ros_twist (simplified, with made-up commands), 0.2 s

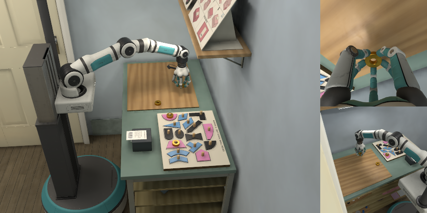R 738 282 74, 1 0 -100, 100 8 1, 37, tips 0 -26 146, 24 -8 146, 15 21 146, -16 22 146, -26 -8 146. Base. Camera 425 -1650 1353, 7 80 -60, 100 -9 -1

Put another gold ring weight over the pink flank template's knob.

twist: {linear: {x: 0.057, y: -0.180, z: 0.027}, angular: {x: 0.00, y: -0.06, z: 0.02}}
gripper: {position: 0.022}
thumb: {thumb_x: 0.000, thumb_y: 0.005, thumb_z: -0.003}
index: {index_x: -0.006, index_y: 0.001, index_z: -0.004}
middle: {middle_x: -0.004, middle_y: -0.007, middle_z: -0.007}
ring: {ring_x: 0.005, ring_y: -0.003, ring_z: -0.006}
little: {little_x: 0.005, little_y: 0.003, little_z: -0.003}
cmd_vel: {linear: {x: 0.000, y: 0.000}, angular: {z: 0.00}}
